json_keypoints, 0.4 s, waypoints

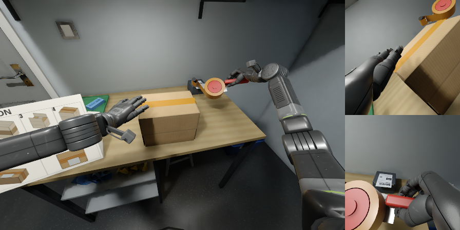R 663 -501 214, 40 38 -83, 90 -32 29, 13, tips 14 32 124, 21 62 125, 5 59 125, -12 55 121, -27 62 109. L 490 22 194, 35 -21 -91, -78 46 -41, 29, tips 56 -104 74, 27 -144 97, 4 -153 102, -17 -142 101, -40 -123 85. Base. Head -15 38. Camera 102 -24 557, 72 -20 -66, -25 -97 1
{"right": {"points": [615.1, -547.1, 314.0, 648.0, -496.0, 209.2, 678.0, -506.6, 218.7], "thumb": [14.0, 32.1, 124.2], "index": [21.4, 62.0, 125.0], "middle": [4.7, 58.7, 124.9], "ring": [-12.2, 54.7, 121.3], "little": [-27.2, 62.4, 108.8]}, "left": {"points": [447.1, 47.4, 303.7, 470.2, 33.0, 184.3, 508.9, 10.2, 204.7], "thumb": [56.0, -104.0, 74.2], "index": [27.0, -143.5, 97.0], "middle": [4.4, -153.0, 101.8], "ring": [-17.1, -141.9, 101.4], "little": [-39.8, -122.8, 85.0]}, "base": [0.0, 0.0, 0.000], "head": [-0.255, 0.671]}

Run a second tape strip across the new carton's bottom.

{"right": {"points": [621.1, -545.9, 261.5, 654.1, -483.3, 164.1, 671.5, -493.9, 165.3], "thumb": [22.4, 69.8, 105.3], "index": [19.7, 38.2, 114.8], "middle": [4.8, 52.8, 121.4], "little": [-25.9, 61.5, 108.6]}, "left": {"points": [447.0, 47.5, 303.6, 470.2, 33.1, 184.2, 508.6, 10.5, 204.5], "thumb": [55.8, -104.1, 74.1], "index": [26.8, -142.9, 96.8], "middle": [4.3, -153.1, 101.7], "ring": [-17.7, -145.4, 96.7], "little": [-39.4, -122.5, 85.3]}, "head": [-0.255, 0.672]}
